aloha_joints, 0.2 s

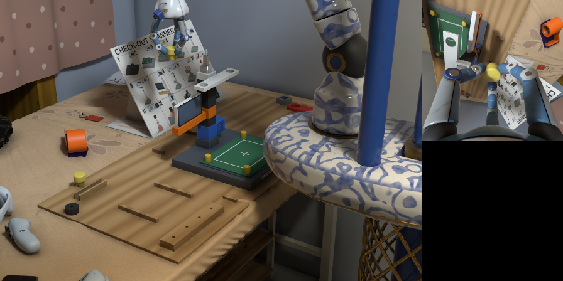R joints 7 26 9 88 -5 66 18, 555 -10 324, 2 -1 -100, 97 -26 2, 25, tips 0 -21 146, 17 10 146, -18 10 146. Torso joints 571. Base. Camera -429 1369 829, 48 -77 -42, -85 -53 -1
[0.124, 0.450, 0.151, 1.529, -0.083, 1.149, 0.308, 0.18, 0.000, -0.021, 0.146, 0.017, 0.010, 0.146, -0.018, 0.010, 0.146, 0.571, 0.000, 0.000, 0.000]

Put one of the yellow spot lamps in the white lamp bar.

[0.195, 0.333, 0.110, 1.589, -0.059, 1.202, 0.306, 0.07, 0.000, -0.009, 0.141, 0.003, 0.001, 0.138, -0.003, 0.001, 0.138, 0.571, 0.000, 0.000, 0.000]
